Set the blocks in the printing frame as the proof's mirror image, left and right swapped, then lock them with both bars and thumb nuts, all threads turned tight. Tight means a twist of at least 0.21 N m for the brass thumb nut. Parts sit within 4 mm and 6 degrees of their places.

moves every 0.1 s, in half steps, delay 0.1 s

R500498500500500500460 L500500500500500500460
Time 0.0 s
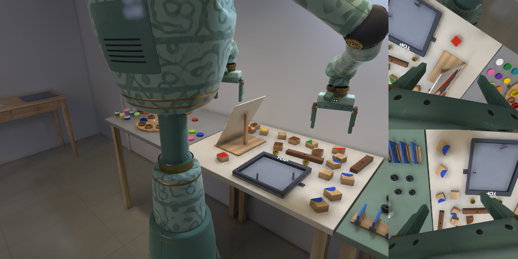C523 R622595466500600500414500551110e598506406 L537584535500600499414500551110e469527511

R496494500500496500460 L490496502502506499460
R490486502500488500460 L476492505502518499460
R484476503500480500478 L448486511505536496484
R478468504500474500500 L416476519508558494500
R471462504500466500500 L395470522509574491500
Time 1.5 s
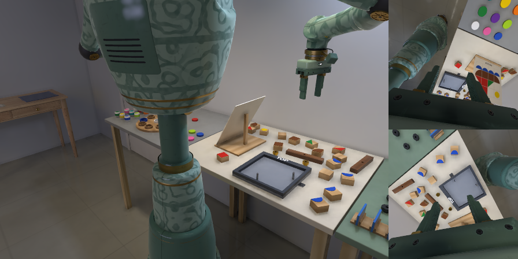C523 R600562471500600500410500456058e605490400 L463562551520595478573500568058e391516526

R484478503500478500500 L435480517493548494500e468464512
R489484501500486500500 L464488508495526498500e484480509
L486494502
hold
hold
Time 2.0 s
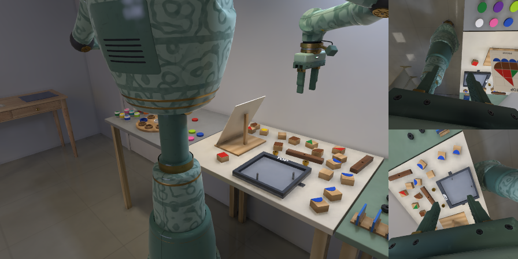C523 R597559471500600500416500446058e605489400 L454559553517594470587500549058e386511528

L500500500500500500500
R500502500 L500502500
R500510500e501508502 L500510500e493494510
R500518500e501518502 L500518500e490492516
R500526500e501526502 L498526501e490502516
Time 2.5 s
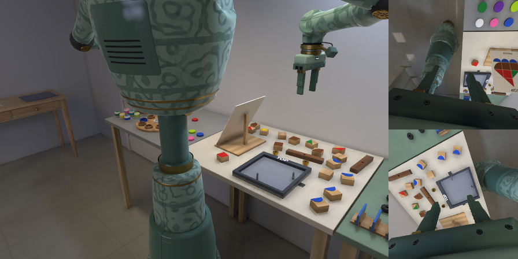C523 R597561471500600500416500446058e605490400 L454561553517594470587500549058e386511529

R500534500e503532501 L498534501e491514513
R500542500e503538503 L500544500e492522512
R498548501e501544502 L500550500e495528509
R499550498e499544503 L500548500e496530506
R499548498e501542502 L499546498e496530506
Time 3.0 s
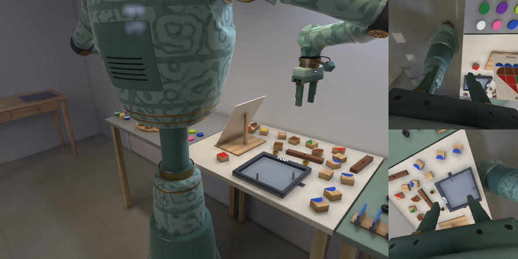C523 R597574471500600500416500446058e605502401 L454574553517594470587500549058e384517532

R500542500e501540502 L499542498e496532506
R500540500e501540502 L500540500e498532505
R500538500e501538502 L498538501e498532505
R499540498e501538502 L498540501e498532505
R499542498e501540502 L500542500e498534505
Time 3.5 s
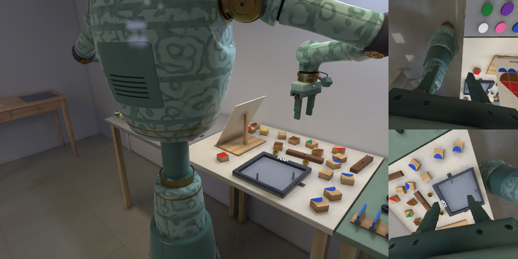C523 R597584471500600500416500446058e606511401 L454584553517594470587500549058e383524534

R500540500e501540502 L500540500e498534505
R500540500e501540502 L500540500e500534504
R500540500e501538502 L499540498e500534504
R500538500e502538504 L499538498e498534505
R500538500e503540503 L500540500e499534507
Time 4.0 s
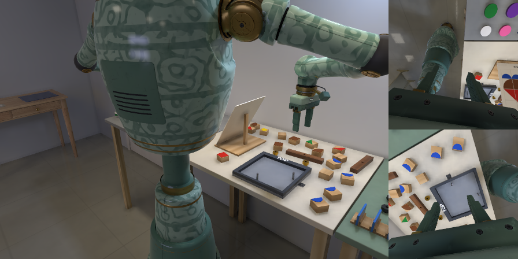C523 R597596471500600500416500446058e606521401 L454596553517594470587500549058e383533535

R500546500498500501500e501544502 L500546500e501538506
R500544500e501542502 L500542500e500536504
R500540500e503538501 L500538500e500534504
R499538498e502536499 L499538498e500534504
R497538499e502536499 L499538498e500534504
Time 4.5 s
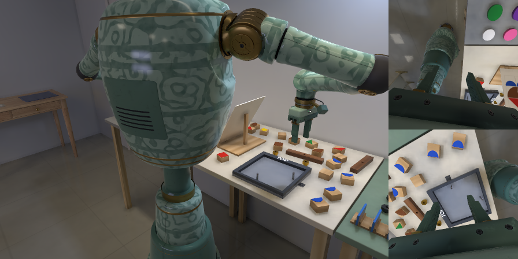C523 R597608471500600499416500446058e607535402 L454608553517594470587500549058e382545536

R500536500e502534499 L500536500e499532507
R500538500e503536501 L500540500e499532507
R500540500e503536501 L500540500e499534507
R500542500e503538501 L500540500e499534507
R500538500e504536498 L499538498e499532507
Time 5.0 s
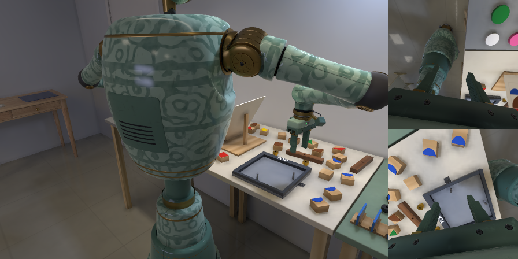C523 R597619471500600499416500447058e608545402 L454619553517594470587500549058e382554538

R500530500e504532498 L500532500e497528508
R500520500e504524498 L500522500e497522508
R499514498 L499512498e498510505
hold
hold
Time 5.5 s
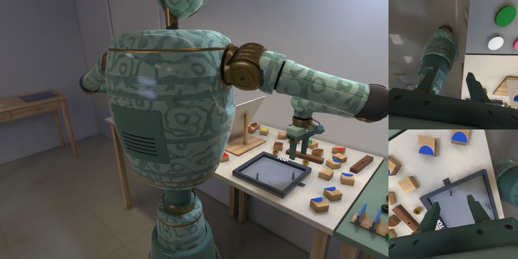C523 R597624471500600499415500447058e608550402 L454624553517594470587500549058e381558539

L500502500
R500500500
hold
R504502500
R518508505502498499500
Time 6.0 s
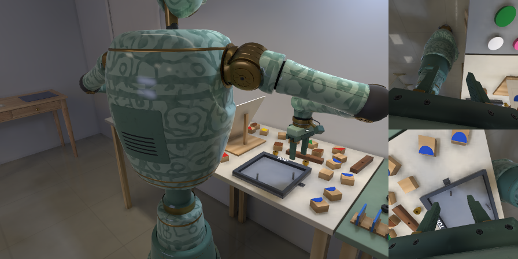C523 R598624471500600499416500446058e608550402 L454624553517594470587500549058e381558539

R538518511502494499500
R566530518500490500500
R587540526500488500500
R597546528500488500500
R598550527502488499500
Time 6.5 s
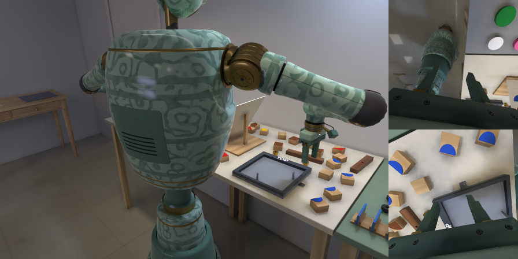C523 R616633477499600500421499439058e608557408 L454624553517594470587500549058e381558539

R590554524502488499500
R576556522502490499500
R553546515501492497500
R530532508
R512514503
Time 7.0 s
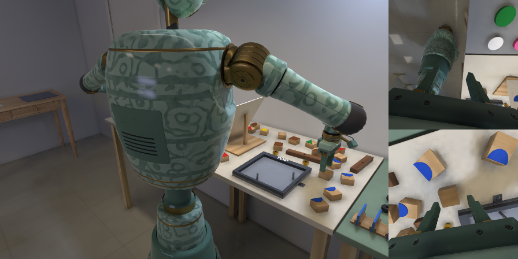C523 R634646482499600500426499433058e605567420 L454624553517594470587500549058e381558539

hold
hold
hold
R502518504
R503534505
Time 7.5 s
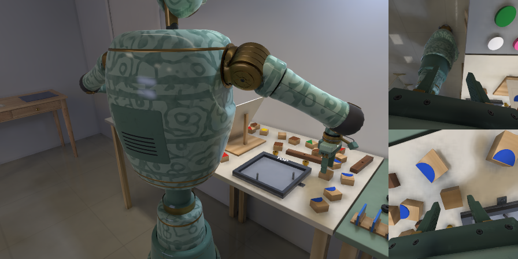C523 R634647482500600500426500433058e605567420 L454624553517594470587500549058e381558539

R502532504
R500518500500498500478
R500508500
hold
hold
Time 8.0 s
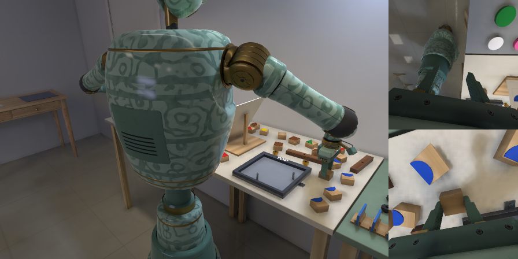C523 R635653483500600500427500432043e603570423 L454624553517594470587500549058e381558539

R500500500
R499492498500500500490
R499480498
R500456500
R499438503
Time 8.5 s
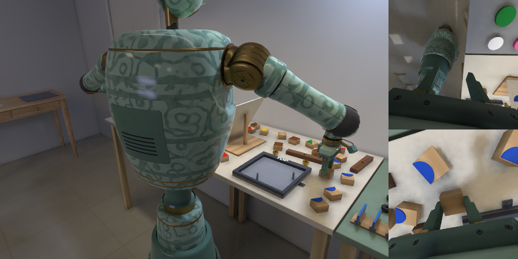C523 R635650483500600500427500432043e604569422 L454624553517594470587500549058e381558539

R488446508
R469466519
R439478539
R410486559
R393494569
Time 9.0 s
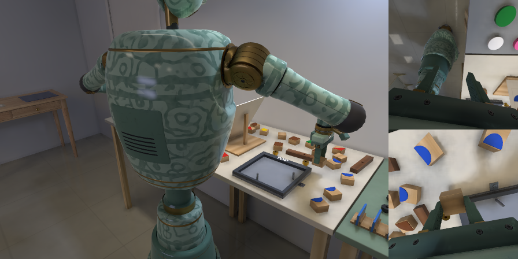C523 R622639491500600500427500432043e606566422 L454624553517594470587500549058e381558539

R390498572500498500500
R390498572
R389500571
R392502567
R399502564
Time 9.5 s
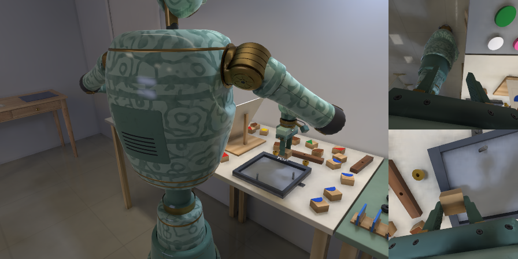C523 R595639508500600500427500432043e602573435 L454624553517594470587500549058e381558539

R423504548500498500500
R451504531
R477504513
hold
R500500500
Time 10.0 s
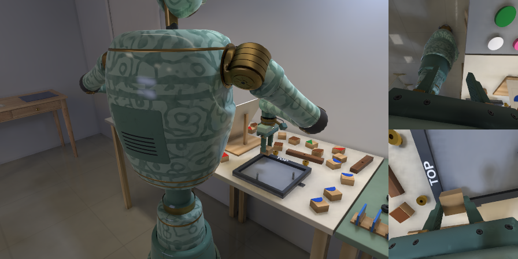C523 R580640518500600500428500431043e595577447 L454624553517594470587500549058e381558539

hold
R500502500
R500516500
R498530501
R497536499500502500500
